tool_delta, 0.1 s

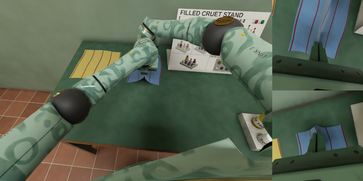R 68 461 614, 5 87 50, 100 -1 -9, 2. L 44 462 436, 5 90 42, 99 -1 -10, 2. Base. Head -15 56. Camera 1326, 0 83 56, 100 0 0

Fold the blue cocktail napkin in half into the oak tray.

R510500480500500500503 L509499479500500500498 B500500500
